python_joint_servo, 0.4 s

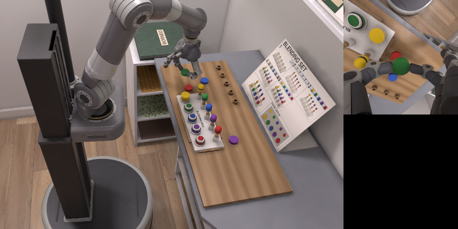R joints 33 20 69 119 -37 64 -98, 441 206 122, -2 3 -100, -59 80 4, 32, tips 0 -28 157, 30 95 176, 0 27 159, -30 95 176. Torso joints 694. Base. Camera 179 -943 1098, 13 67 -73, 99 -12 7
arm.servo_j([0.581, 0.343, 1.202, 2.077, -0.651, 1.124, -1.709])
arm.gripper.move(0.032)
arm.move_thumb(0.000, -0.028, 0.157)
arm.move_index(0.030, 0.095, 0.176)
arm.move_middle(0.000, 0.027, 0.159)
arm.move_ring(-0.030, 0.095, 0.176)
torso.move(0.694)
base.move(0.000, 0.000, 0.000)

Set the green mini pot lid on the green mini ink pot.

arm.servo_j([0.916, 0.254, 1.291, 2.165, -0.558, 1.091, -1.971])
arm.gripper.move(0.017)
arm.move_thumb(0.000, -0.016, 0.152)
arm.move_middle(0.000, 0.008, 0.151)
